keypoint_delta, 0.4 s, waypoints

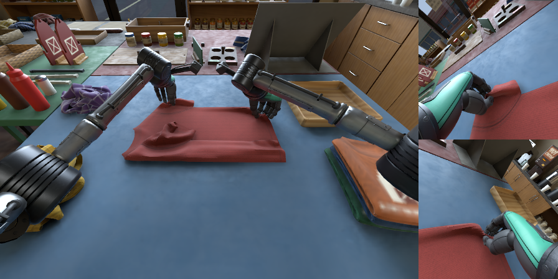R 164 365 476, 5 100 5, 73 -8 68, 0, tips 16 43 121, 20 58 125, 4 57 124, -12 55 122, -27 57 109. L -134 364 552, 0 100 6, 15 6 -99, 0, tips 17 -44 121, 21 -59 125, 4 -58 124, -13 -55 122, -28 -57 109. Base. Head 0 30. Camera 379, 0 71 70, 100 0 0

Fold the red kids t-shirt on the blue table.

R499497498503501502501500504t500508498i500492498m500499500r500499500l500499500 L500489495500499503500499503t500494498i500507498m500502499r500500500l500500500 B500500500 E499500
